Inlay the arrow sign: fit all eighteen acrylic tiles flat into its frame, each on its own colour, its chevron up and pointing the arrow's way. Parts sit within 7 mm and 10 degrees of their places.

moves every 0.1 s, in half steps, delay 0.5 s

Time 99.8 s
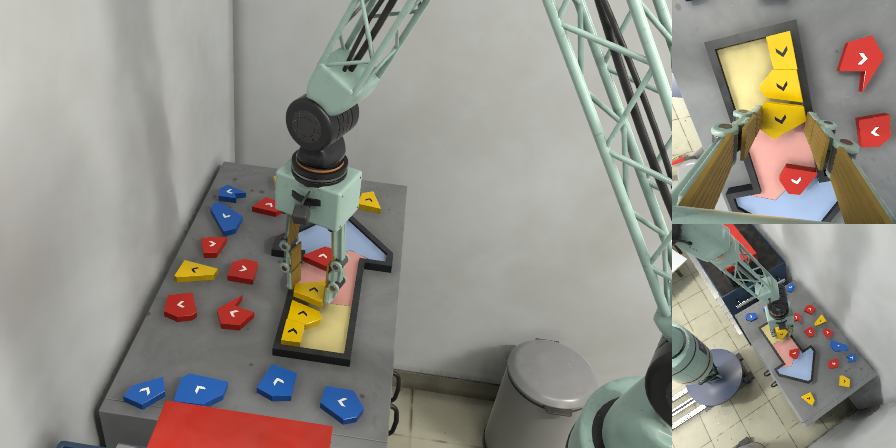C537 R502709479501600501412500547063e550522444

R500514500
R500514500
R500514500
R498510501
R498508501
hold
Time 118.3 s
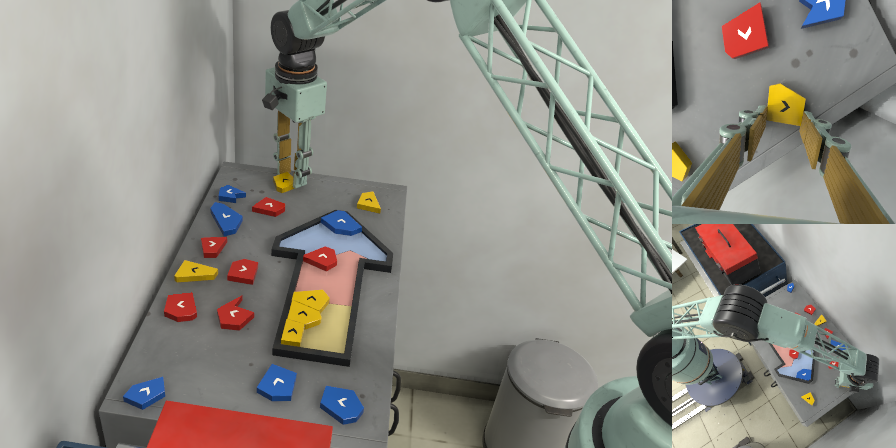C537 R488717583500600500438500578050e546569502

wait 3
R500494500
R500484500
R499464498
R501450496
R507448477500504500500
R513456454500510500500
R522474422499516498500
R526488397497520499500
R532498381497522497500
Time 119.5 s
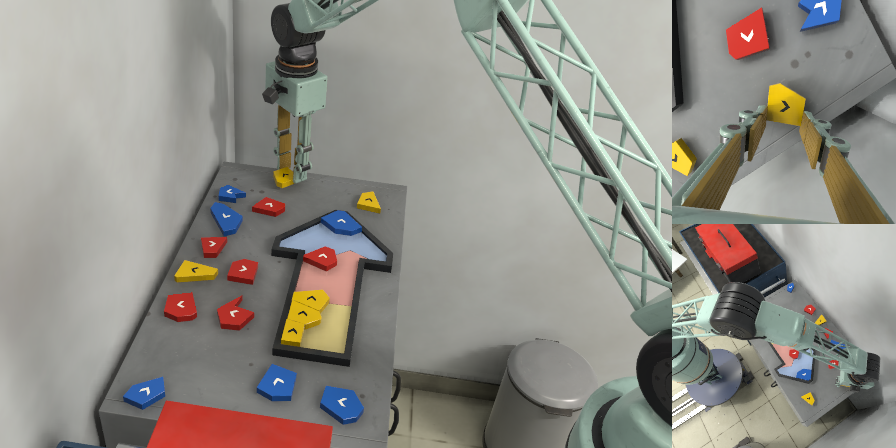C537 R488710583500600500438500578050e548565500

R535496378497524497500
R533498379495524497500
R534498376495524497500
R534500376494524495500
R534500376494524495500
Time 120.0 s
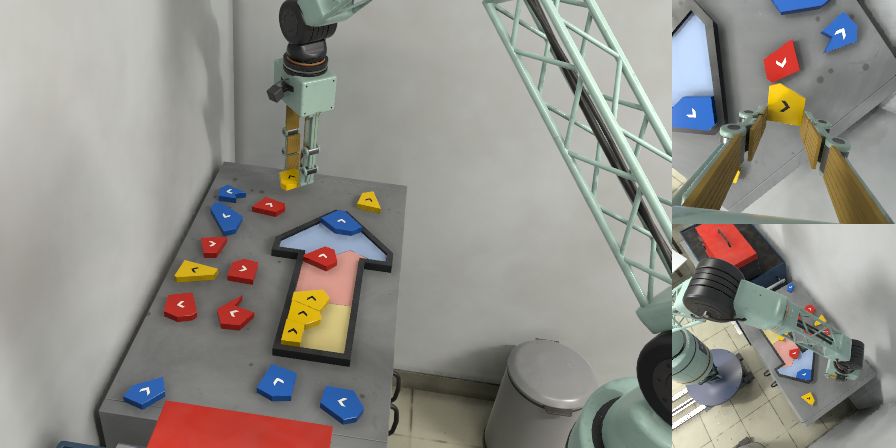C537 R493704565499600502448498586050e551551490

R533500379494524495500
R534498376495524497500
R534500376495524497500
R534500376493524498500
R533500377493522498500
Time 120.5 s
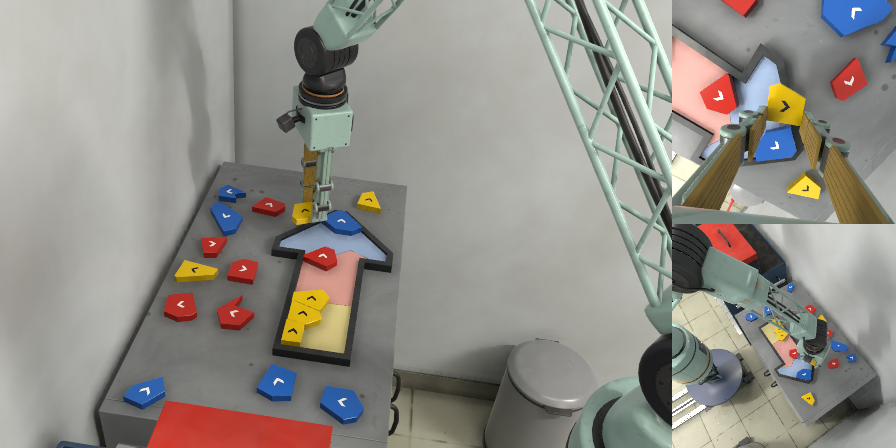C537 R503704529500600502471498596050e556531469

R535500378495522497500
R531500385495522497500
R528502397495520497500
R520506424493516498500
R513512454493510498500
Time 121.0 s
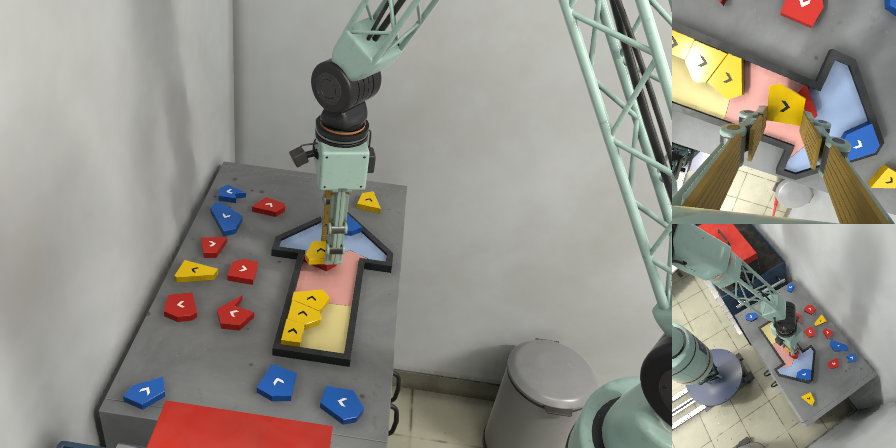C537 R512704500501600502491498600050e559522455

R505518482
R500520494
R498514501
R498508501
R500504500
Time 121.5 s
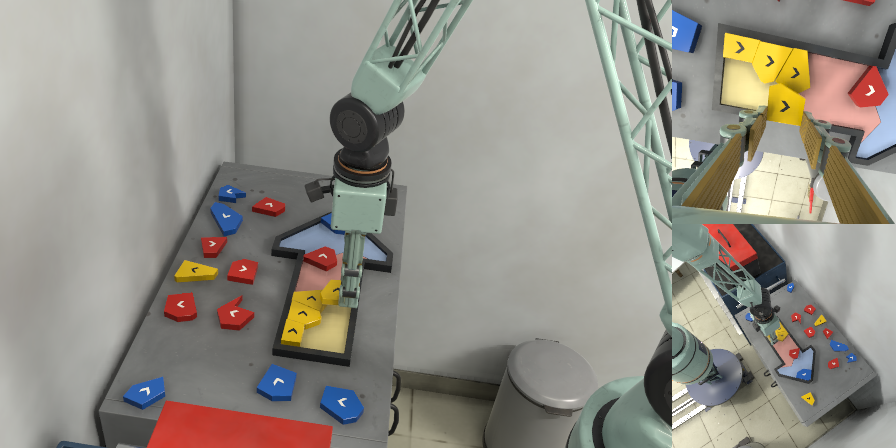C537 R519705474501600501508498600050e561515441

hold
hold
hold
R498502501
R498506501503500501500
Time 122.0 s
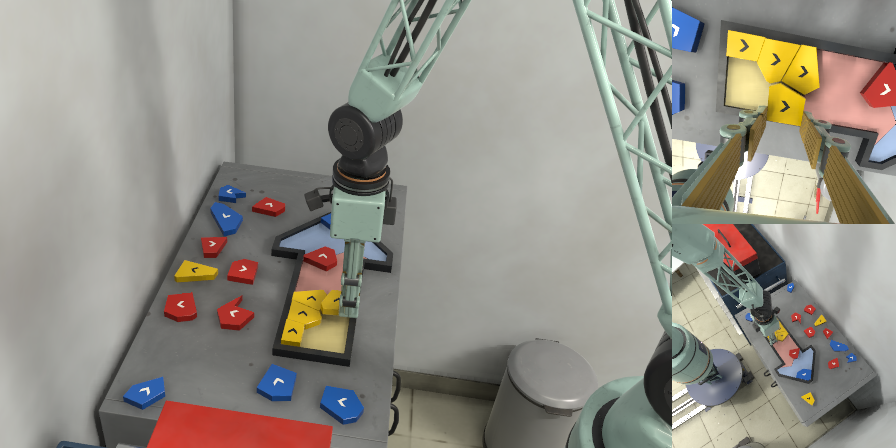C537 R519708472502600499509501600050e558517443

R498510501
R500514500
R501514502
R500514500
R500510500
R499508498
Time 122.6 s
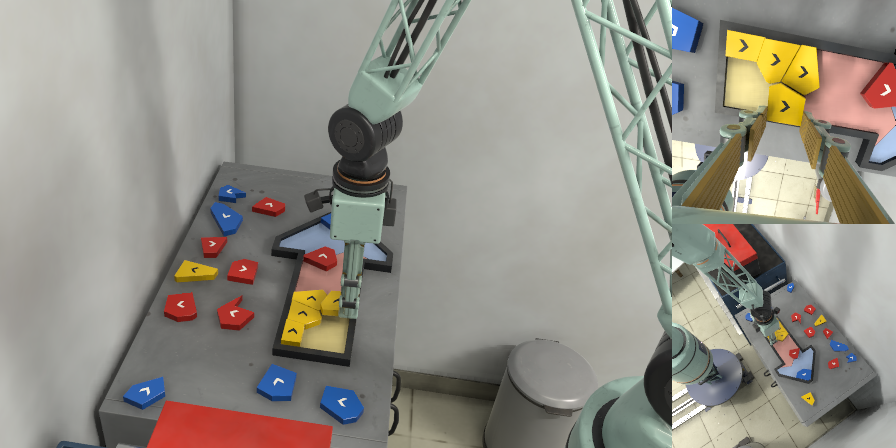C537 R519709472502600499509501600050e557518443

hold
R500502500500500500510
R500502500500500500506
hold
hold
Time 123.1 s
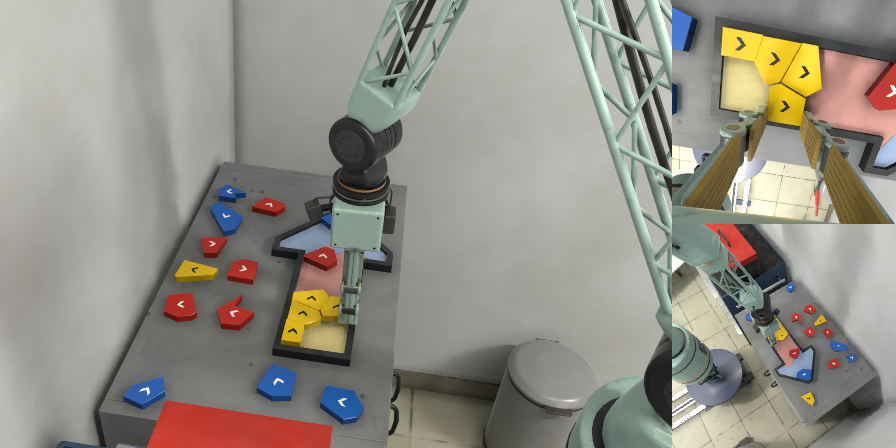C537 R519713472502600500509500600050e555520445

hold
hold
R500496500
R500488500
R496474501
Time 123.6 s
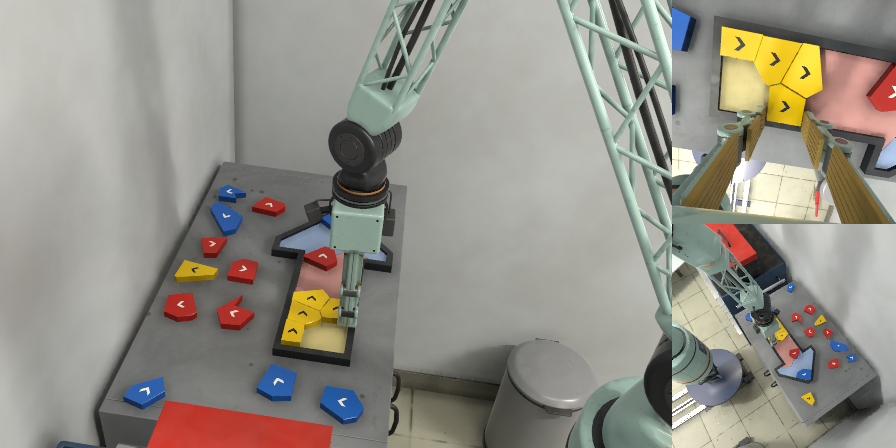C537 R519713472501600500509500600056e554520445

R489464504500500500495
R464464513
R434470525
R402484535
R381496542
R368502546
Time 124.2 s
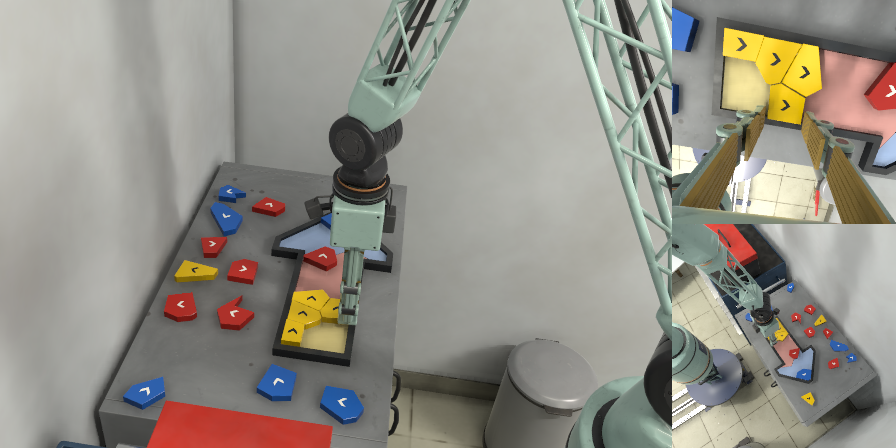C537 R518710472501600500509500600056e558517442

R366504548501500504500
R366502548
R368504548
R370510547502500506500
R377518543
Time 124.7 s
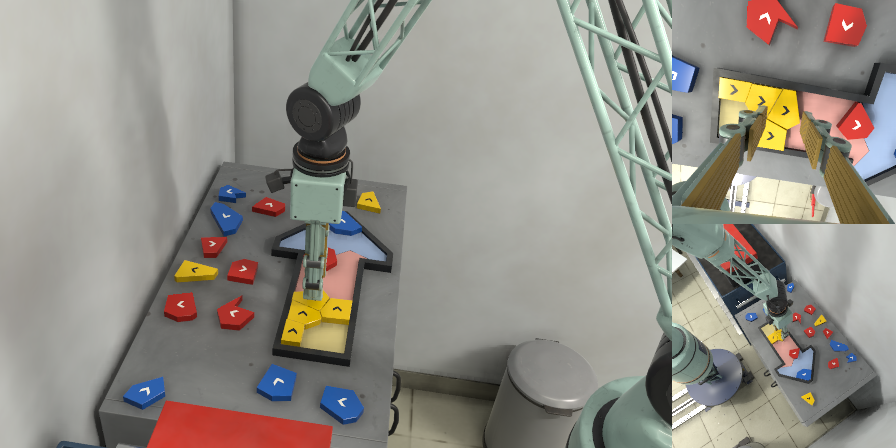C537 R500704479502600500509500600051e551521443

R402526535
R432526523
R464520513502500508500
R487512504
R499506503
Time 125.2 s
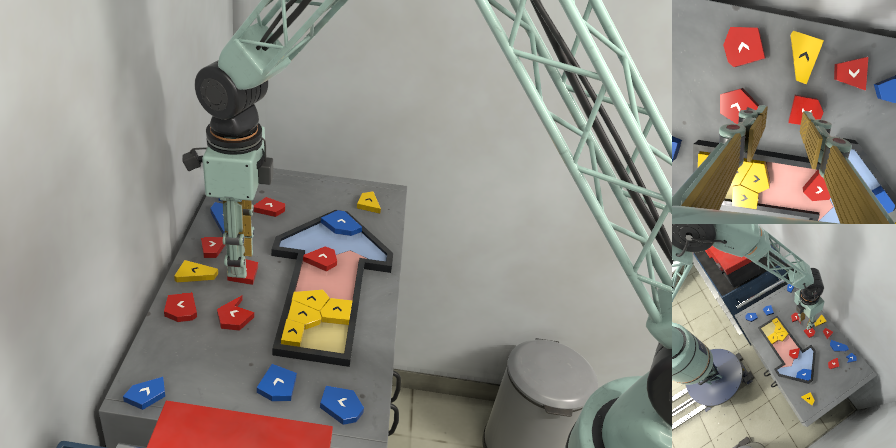C537 R465705491503600499509501600051e533536449

hold
R500500500
hold
hold
hold
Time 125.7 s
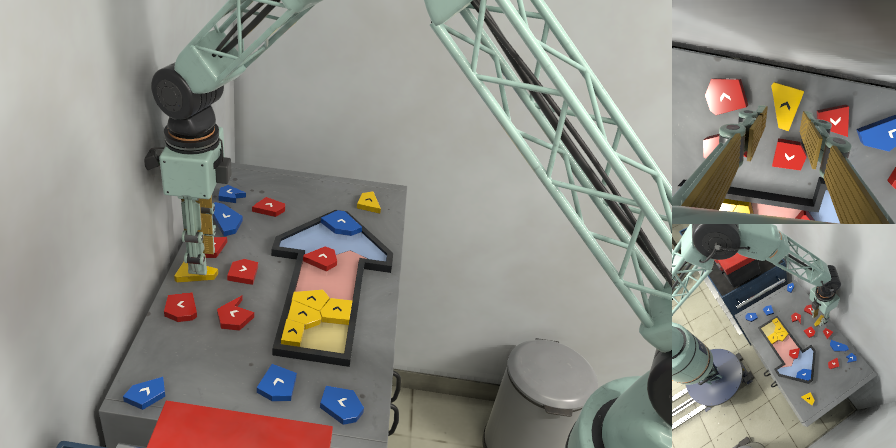C537 R449710497502600499509501600051e523546452

R500506500
R500512500
R498524501
R498532501
R498528501500498500500
R498518501
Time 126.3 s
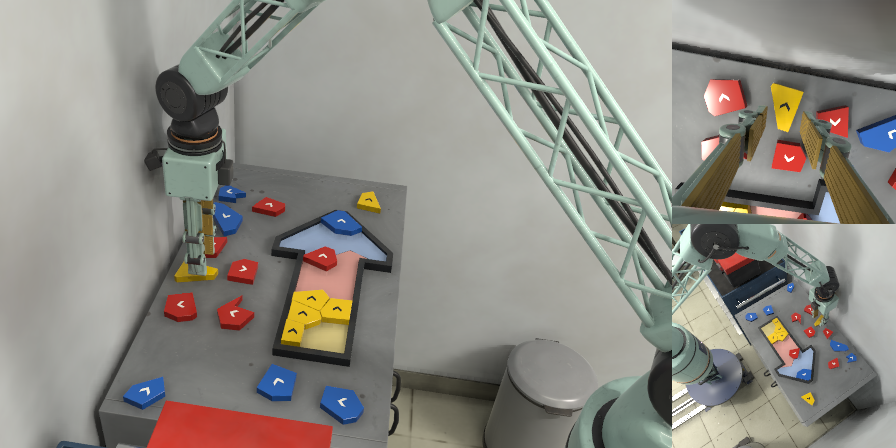C537 R449710497500600500509500600051e524545452

hold
hold
hold
R500500500500500500479
hold
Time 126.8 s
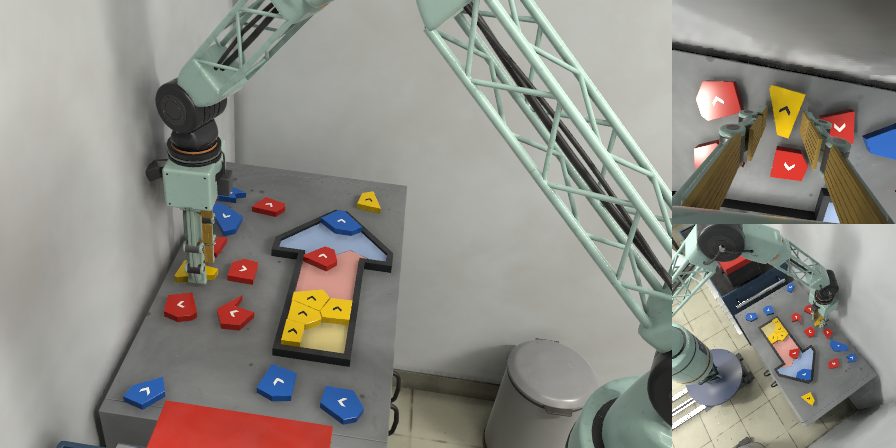C537 R449716497500600500508500600051e521549454

hold
hold
hold
hold
hold
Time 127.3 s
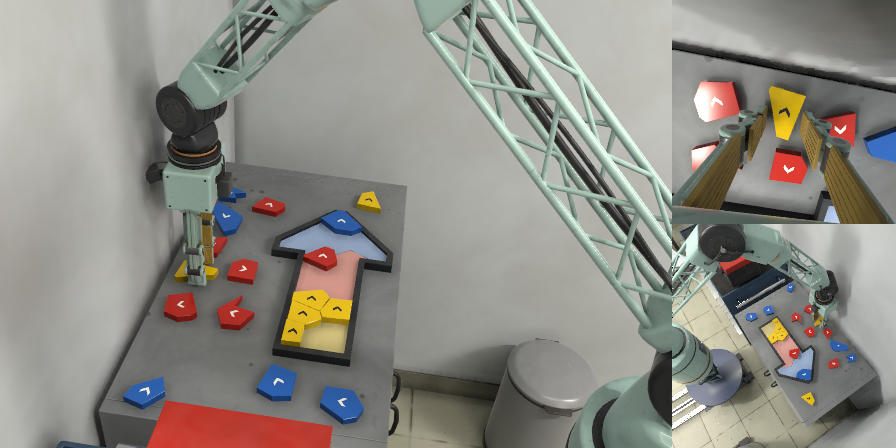C537 R449717497500600500508500600050e521549454

hold
R500492500
R500484500
R502464499
R506450498500504500500
R521448487500514500500
R542460472500526500500
R572476454499542498500
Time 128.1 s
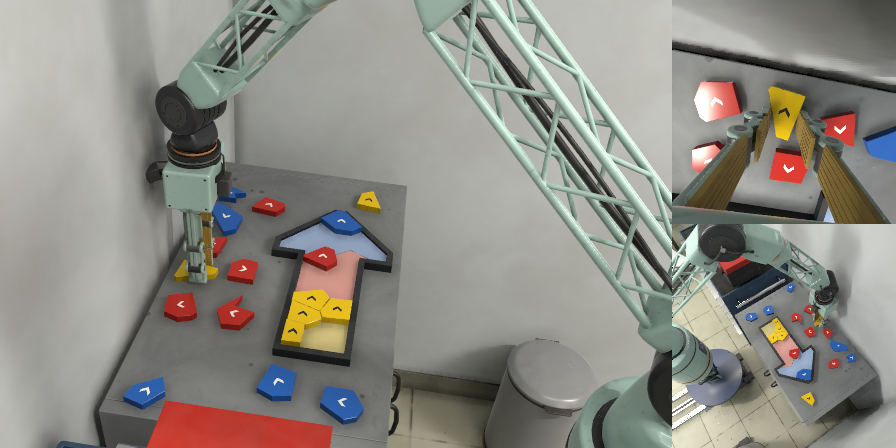C537 R449715497500600500508500600038e522548454

R594488439499556498500
R606498431497566499500
R611498427497568497500
R614498429494568495500
R611500427494568495500
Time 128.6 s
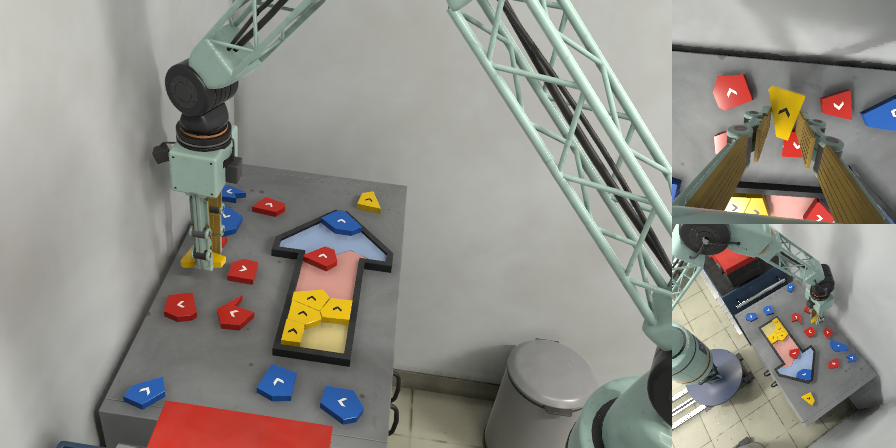C537 R457704492499600501527499596038e531537448

R612500429496570495500
R609500428496568495500
R604500432496564495500
R594502439496558495500
R570506455496542495500
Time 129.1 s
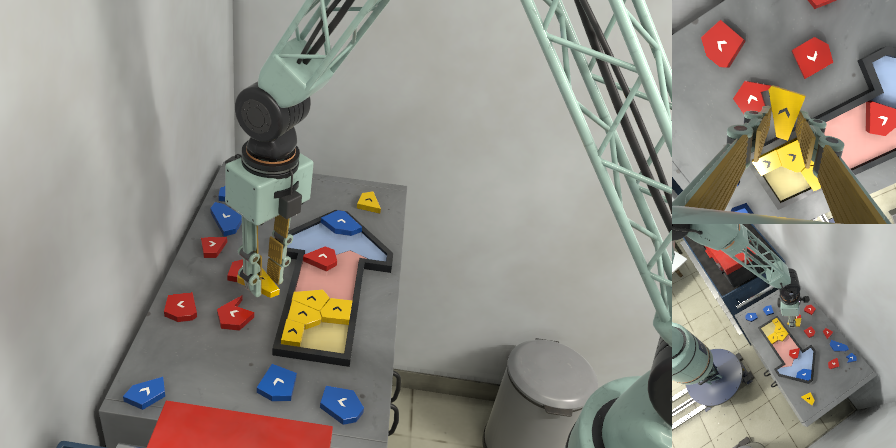C537 R486704473497600501578501562038e546522438

R542512472496526495500
R517518488496512495500
R505520496
R500516500
R498510501
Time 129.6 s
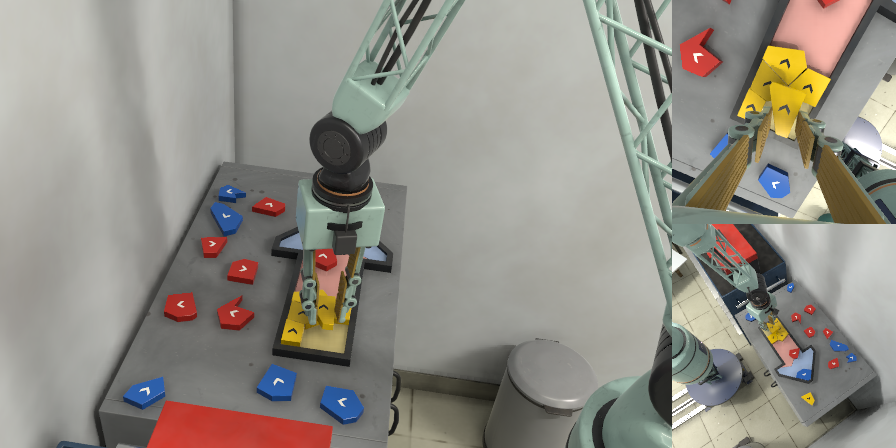C537 R510704458498600502599502515036e556514431

hold
hold
hold
R501502496503498501500
R502506493504494501500
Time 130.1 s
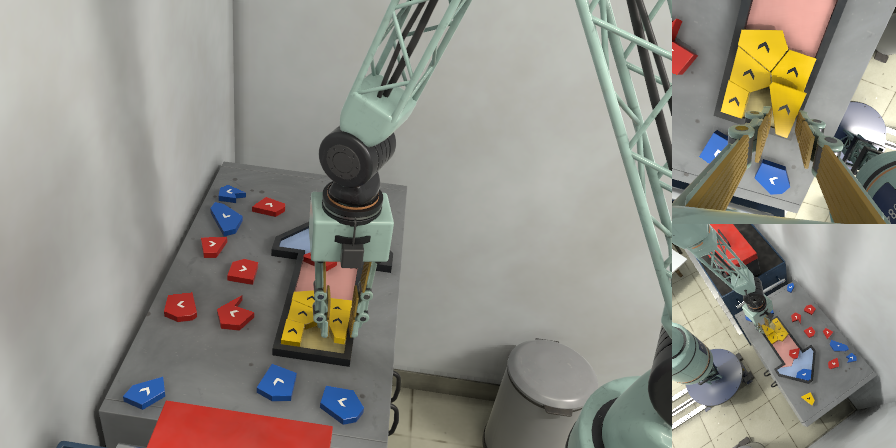C537 R514709455500600500600500507036e555515432

R500512494
R499514498
R500516500
R500514500
R500510500
R500506500500498500500
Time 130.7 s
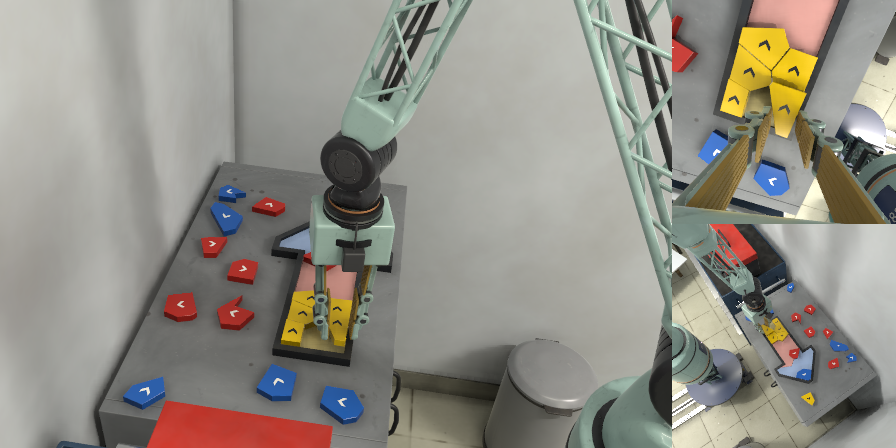C537 R514709454500600501600500509036e554516431

R500504500
R500504500500500500510
R500502500500500500506
hold
hold
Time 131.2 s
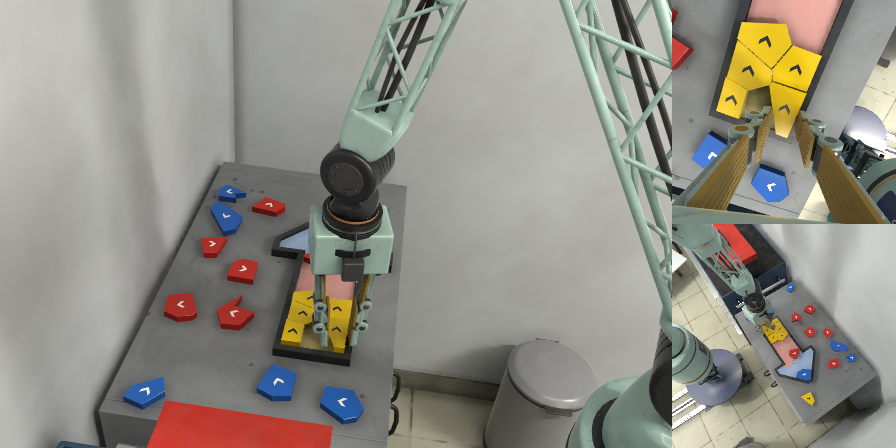C537 R514713454500600502600500510036e551518433

hold
hold
R500494500
R500488500
R497474499
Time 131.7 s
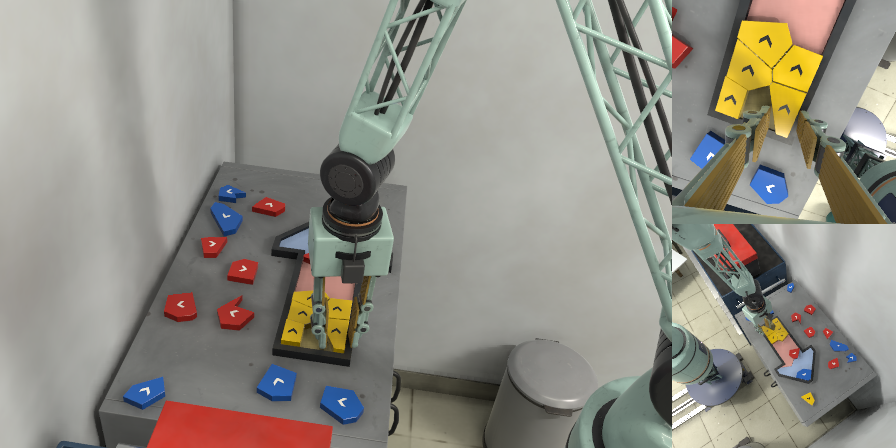C537 R514714454500600502599500511042e550518433

R490464495500500500533
R468462485500498500500
R440470475500494500500
R410484461499492498500
R393494452497492499500
R383502447498490501500
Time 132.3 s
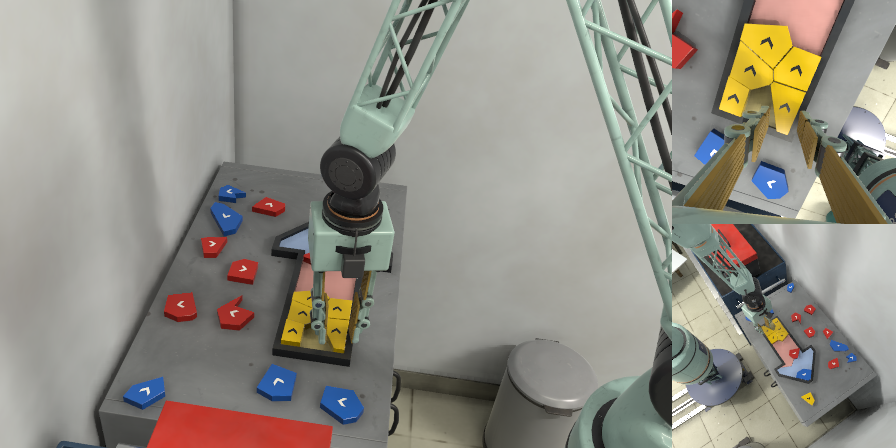C537 R514710454500600502599500511042e552517432

R381502447497490503500
R380502445497490503500
R380502445497490503500
R380502445497490503500
R383504447497490505500
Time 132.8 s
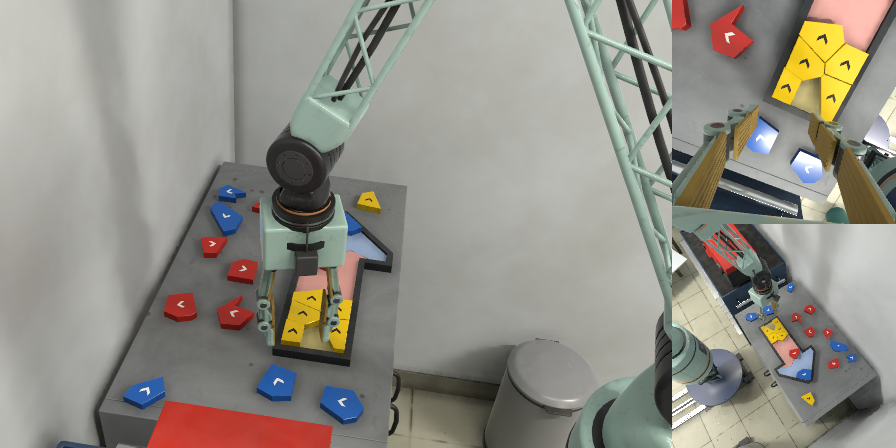C537 R490704444501600503598498517075e545518421

R383510449495490506500
R390518451495490506500
R413522462497492505500
R439526473497494505500
R469520487
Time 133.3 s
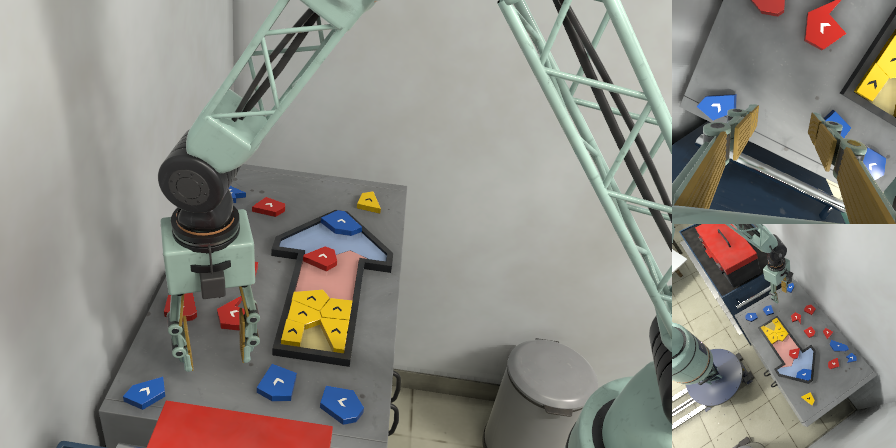C537 R459704429502600502597497526075e529527412

R489512497
R498504501
hold
hold
hold
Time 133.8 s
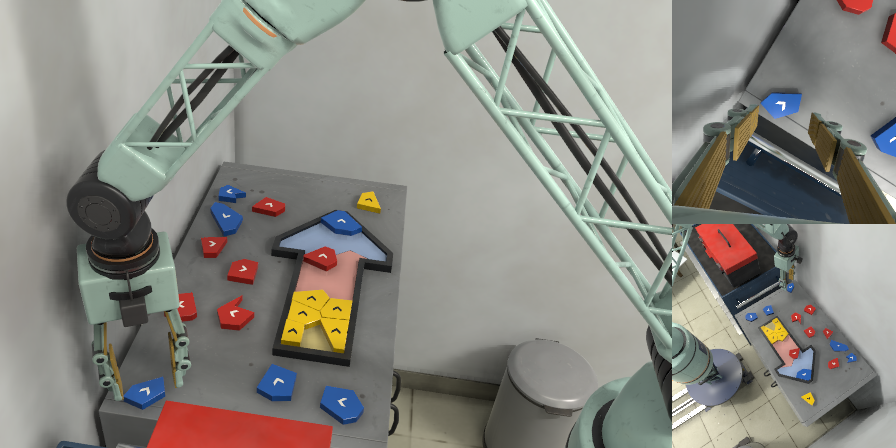C537 R439710420502600501595498532075e516538408

R500504500
R500512500
R498524501
R498530501
R498528501
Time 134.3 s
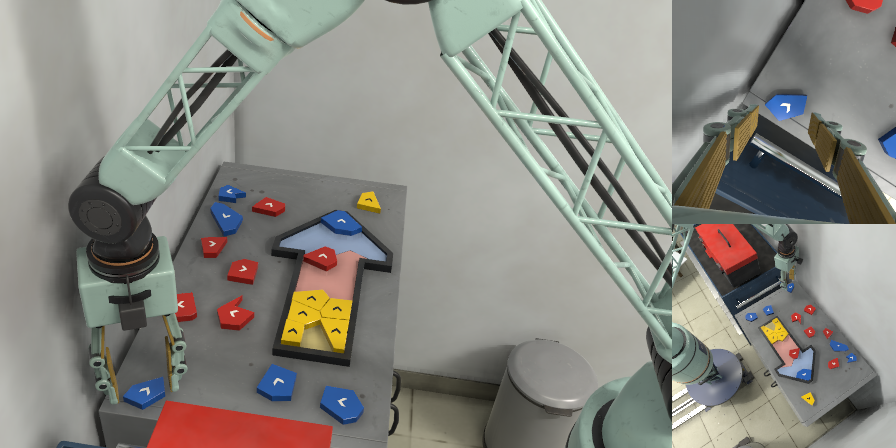C537 R439710420500600500595500532075e516537408

R500518500
hold
hold
R500500500500502500479
hold
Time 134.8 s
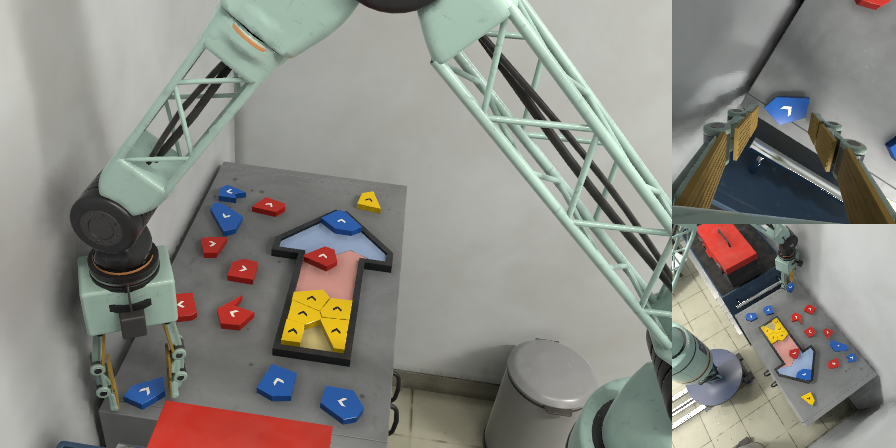C537 R439715421500600500595500532075e514540409

R500500500500500500500
hold
hold
hold
R500500500500500500491
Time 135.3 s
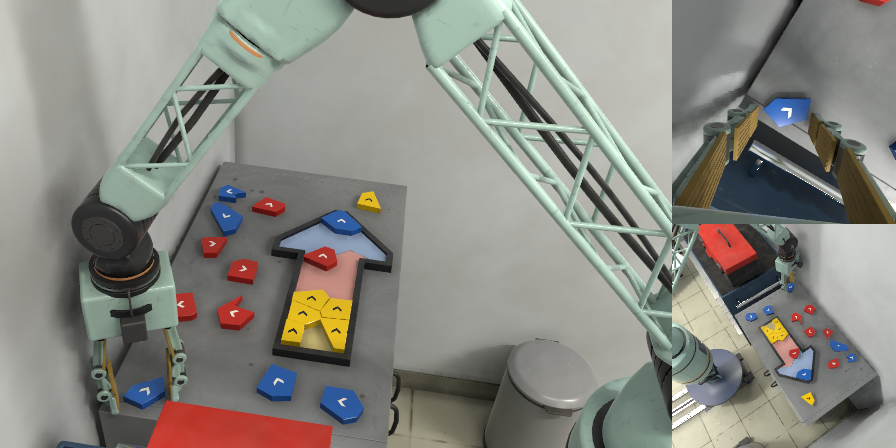C537 R439717421500600500595500531075e513541409

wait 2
R500494500
R500484500
R500464500
R503450503
R512450519500498500500
R523460541500496500500
R539476570499494498500
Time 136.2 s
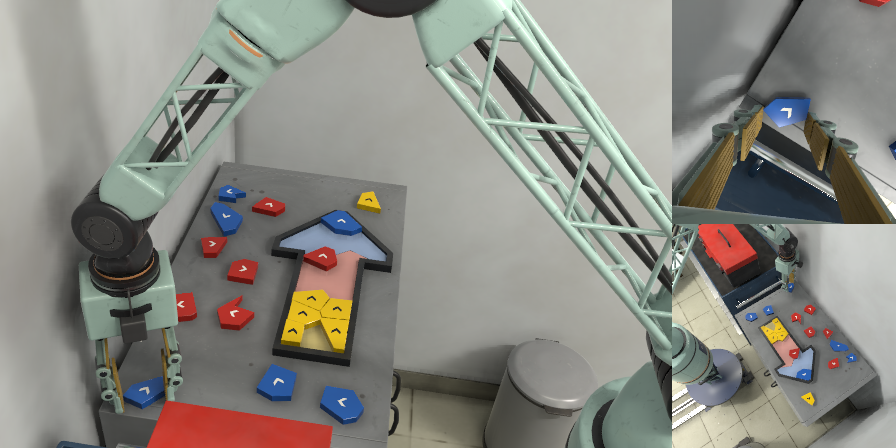C537 R439716421500600500595500531062e513541409

R550490593499494498500
R557498608499494498500
R560500611501492497500
R561500609501490497500
R561500609503492497500
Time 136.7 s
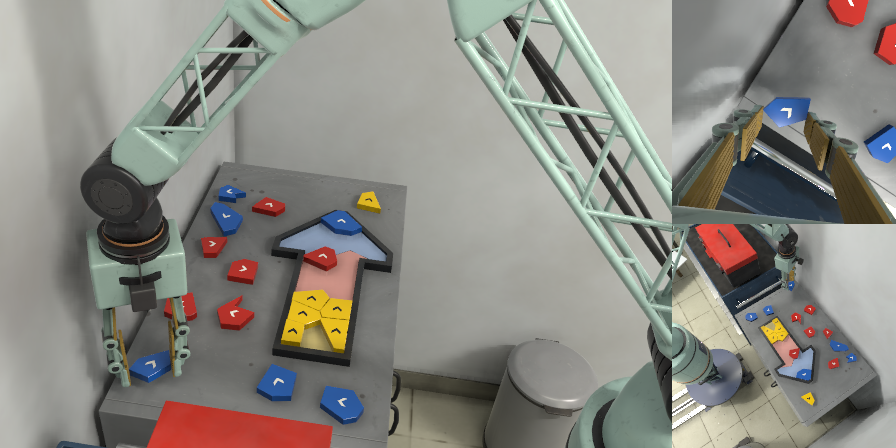C537 R443704429499600500594501534062e522533413

R562500611504492499500
R562498611504492499500
R562500611503492497500
R559500609503492497500
R560502611503492497500
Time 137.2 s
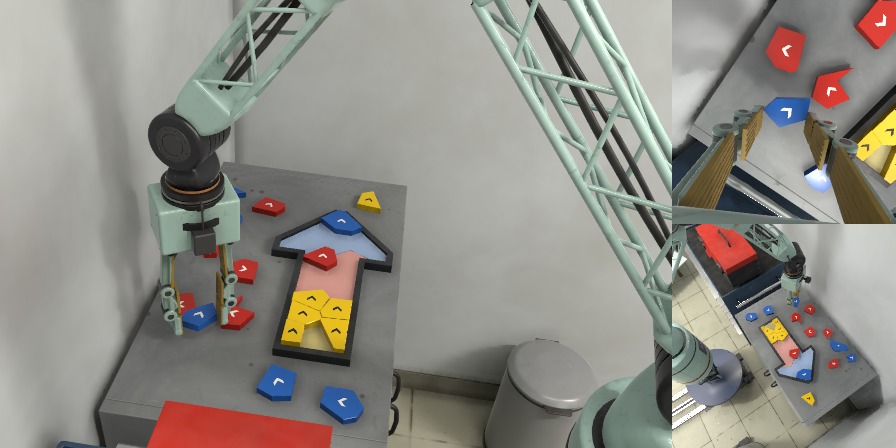C537 R457704454499600498591501540062e529530427

R562500611503492497500
R562500611504490499500
R559500609504490499500
R556500604504492499500
R551502595503494497500
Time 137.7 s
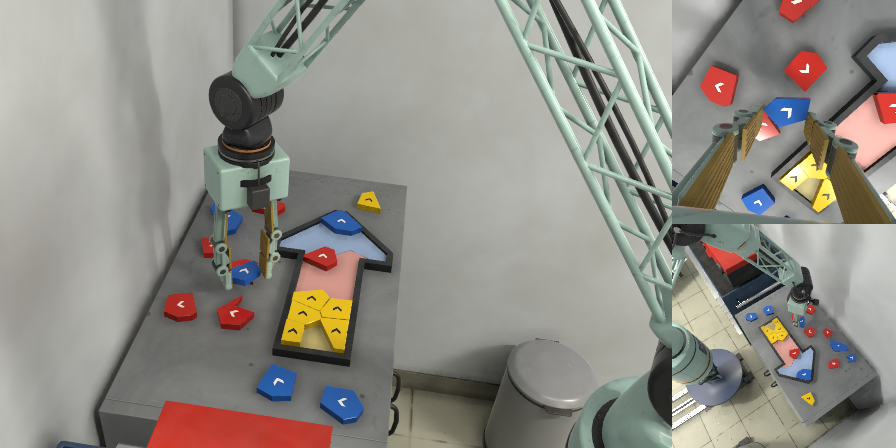C537 R475704487500600498588501548062e540530447

R538506568505496496500
R523512541
R510518518506498498500
R501520504
R497516499
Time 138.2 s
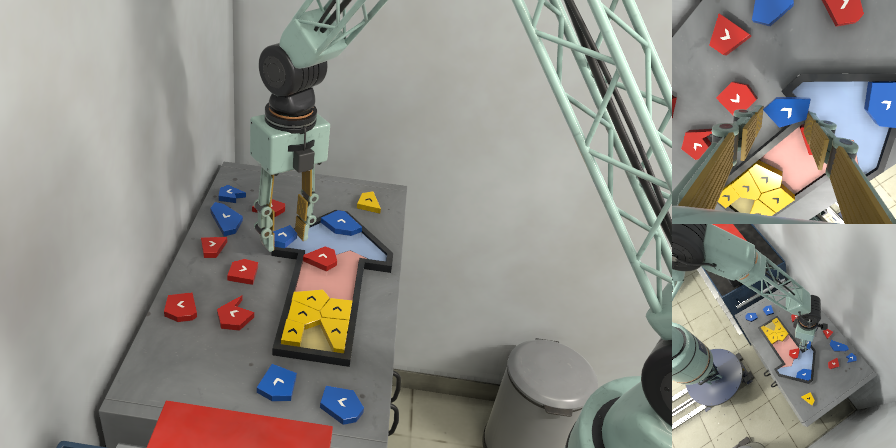C537 R489704512499600497584502554062e547531460

R497508499
hold
hold
R500500500
hold
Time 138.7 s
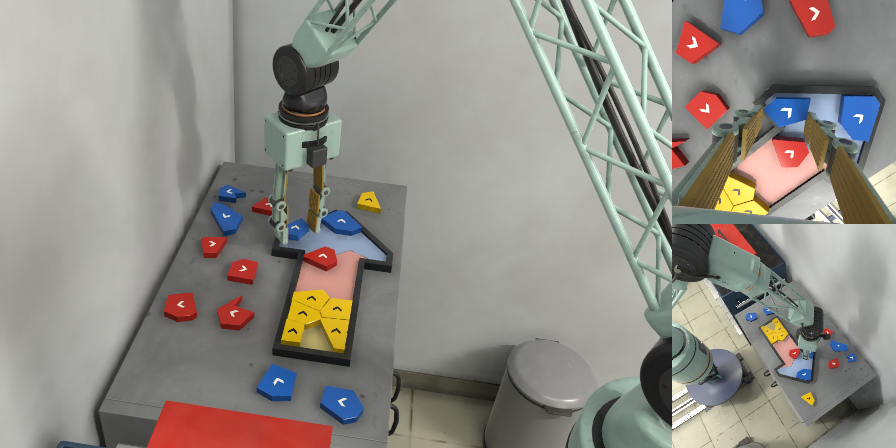C537 R494708520501600500583500556062e549534467

hold
R500504500
R498506501499500498500
R498512501
R500514500
R500516500
R500514500
R500512500
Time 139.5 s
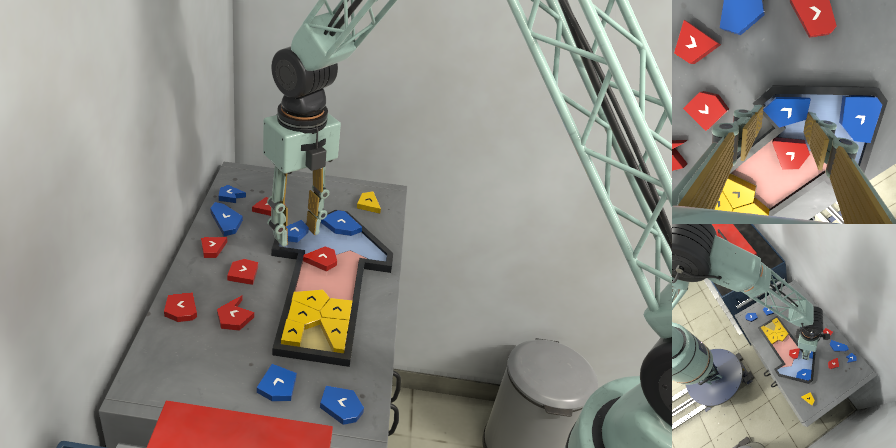C537 R494709520501600500583500556062e548535467

R497508499
hold
R498502501500500500510
R501502502500500500506
hold
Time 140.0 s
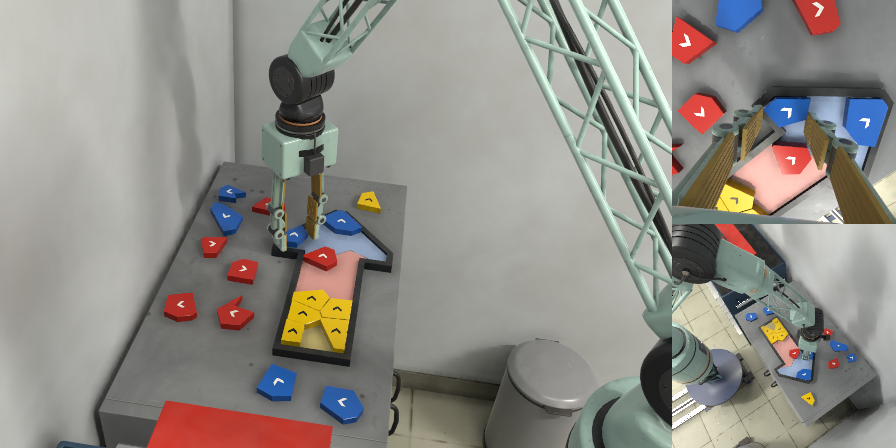C537 R493713520502600499583499556062e546537469

R500500500
hold
hold
hold
hold
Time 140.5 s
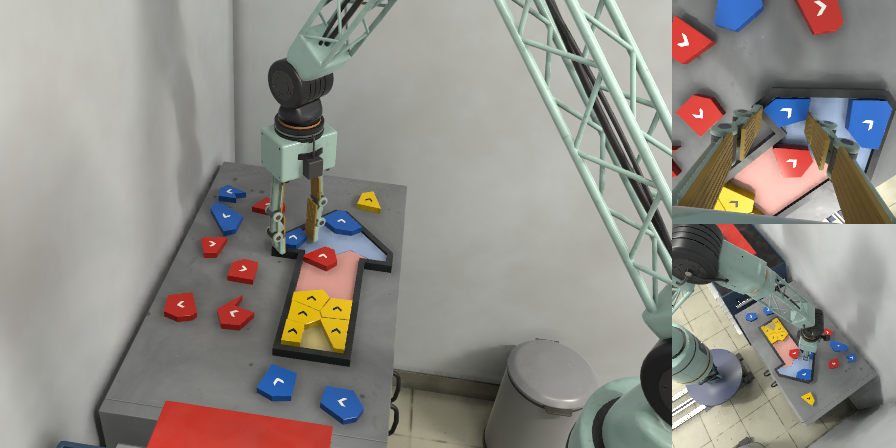C537 R493714520502600499583499556070e546538469

R500494500
R500488500
R497474499500498500500
R487462500500492500493
R461460497500472500500
R431470494501450502500
R399486492501430502500
